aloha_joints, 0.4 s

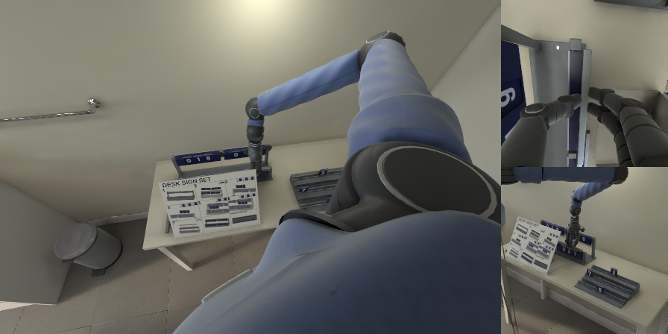R joints 84 67 -117 108 -59 -9 -20, 575 -485 123, -5 5 -100, -85 52 7, 6, tips 0 -15 175, 15 13 178, -15 13 178. Torso joints 885. Base. Head -41 52. Camera 113 -59 954, 46 -40 -79, -65 -76 0
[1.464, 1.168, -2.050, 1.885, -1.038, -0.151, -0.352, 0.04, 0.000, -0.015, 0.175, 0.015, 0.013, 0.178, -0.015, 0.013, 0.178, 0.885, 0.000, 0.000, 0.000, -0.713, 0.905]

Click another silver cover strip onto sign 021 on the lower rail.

[1.454, 1.162, -2.050, 1.876, -1.027, -0.155, -0.356, 0.00, 0.000, 0.016, 0.157, 0.015, -0.012, 0.165, -0.015, -0.014, 0.165, 0.885, 0.000, 0.000, 0.001, -0.710, 0.905]
